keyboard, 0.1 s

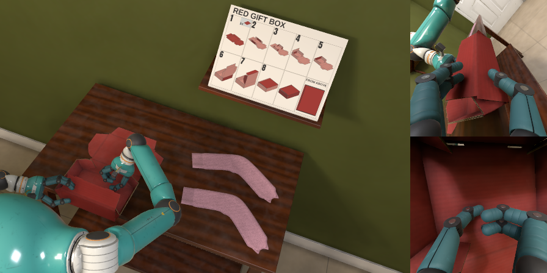R -176 1437 977, -36 90 -22, -88 -25 40, 0, tips 0 1 144, 12 11 108, -12 12 108. L -322 1394 900, 97 24 -1, -22 86 -46, 43, tips 0 26 146, 12 -35 147, -12 -34 146. Base. Camera 1455, 10 74 66, 99 -13 0

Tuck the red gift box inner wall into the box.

R> z12 L> s1 x13 thumb 0 -3 0
